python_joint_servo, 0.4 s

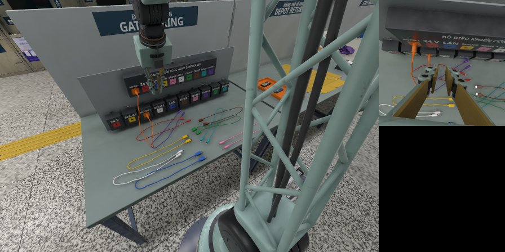R joints -1 10 120 -1 31 4, 686 6 267, 32 0 -95, -5 -100 -1, 21. Torso joints 18. Base. Head -29 44. Camera 51 171 630, 62 -35 -70, -48 -88 0
arm.servo_j([-0.014, 0.181, 2.092, -0.017, 0.546, 0.075])
arm.gripper.move(0.021)
torso.move(0.018)
base.move(0.000, 0.000, 0.000)
head.move(-0.505, 0.776)

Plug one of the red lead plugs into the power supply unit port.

arm.servo_j([0.055, 0.291, 2.128, -0.102, 0.390, 0.195])
